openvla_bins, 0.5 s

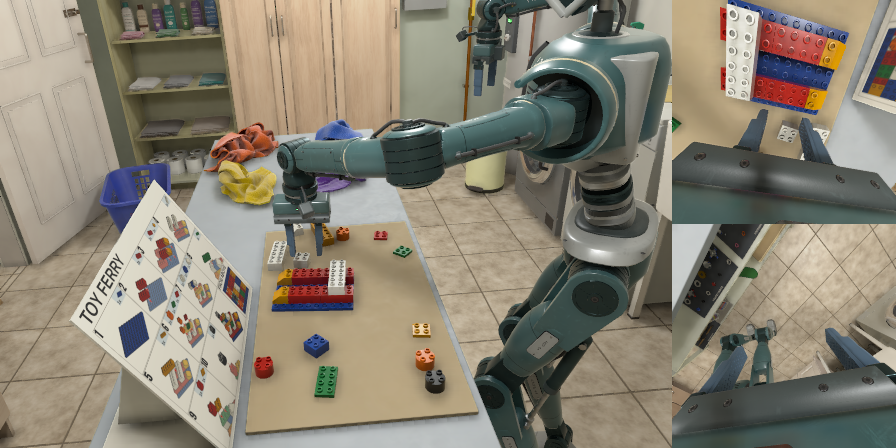R 424 -393 1531, 5 88 47, 52 -43 74, 110. L -63 53 1122, 6 88 47, -100 3 6, 45. Base. Camera 644, -5 -88 -47

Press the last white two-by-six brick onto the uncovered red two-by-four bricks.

128 128 128 128 128 128 255 79 119 180 129 128 128 103 128 128 128
